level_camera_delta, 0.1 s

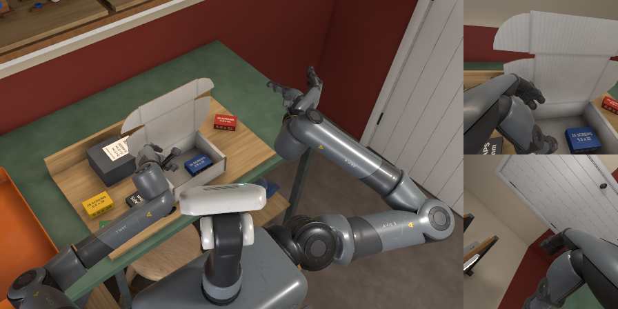R 204 751 914, -40 9 91, 91 -5 40, 96, tips 17 -13 122, 29 106 124, 6 107 125, -18 107 121. L -133 1006 833, 44 75 50, 75 1 -67, 59, tips 16 -9 123, 27 -84 125, 6 -85 125, -13 -40 67. Base. Camera 1167, 5 76 65, 100 -6 0

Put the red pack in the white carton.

R500500500500500500500 L457483479503496496501t500500500i500500500m500500500r500500500 B500500500
